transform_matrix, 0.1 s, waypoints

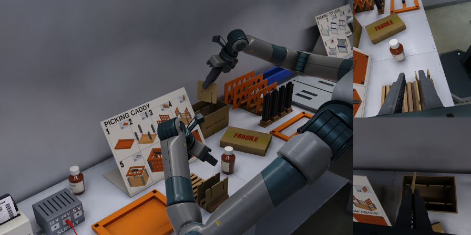R 745 -108 248, 51 12 -85, -12 -97 -21, 3. L 456 233 173, -4 -67 -74, -100 9 -3, 30. Base. Camera -241 1135 985, 60 -63 -49, -74 -67 -3
right matrix: 0.855 -0.119 0.505 0.745 -0.206 -0.971 0.120 -0.108 0.476 -0.207 -0.855 0.248; gripper: 0.003
left matrix: -0.087 -0.996 -0.037 0.456 -0.738 0.089 -0.669 0.233 0.670 -0.031 -0.742 0.173; gripper: 0.030
base: 0.000 0.000 0.000

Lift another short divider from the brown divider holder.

right matrix: 0.765 -0.062 0.641 0.778 -0.051 -0.998 -0.035 -0.143 0.642 -0.006 -0.767 0.206; gripper: 0.000
left matrix: -0.058 -0.996 -0.062 0.451 -0.777 0.084 -0.624 0.236 0.627 0.012 -0.779 0.147
base: 0.000 0.000 -0.001
